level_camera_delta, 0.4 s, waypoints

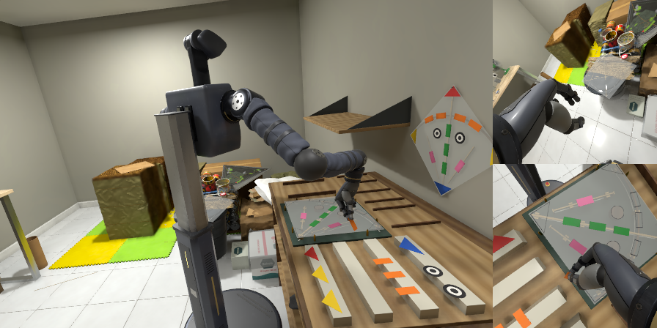R 338 488 843, 3 77 -63, -38 60 71, 0, tips 15 40 124, 17 51 125, 7 44 64, -9 41 57, -21 40 52. L -250 318 1614, 0 100 0, 72 0 -69, 33, tips 15 -23 125, 24 -71 126, 6 -71 125, -10 -40 66, -21 -39 59. Base. Camera 1427, -3 27 96, 99 11 0

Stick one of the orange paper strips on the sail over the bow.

R486499587495586494501t501510497i501490496m500501498r499501499l500501499 L500500500500500500501t500500500i500500500m500500500r500500500l500500500 B500500500
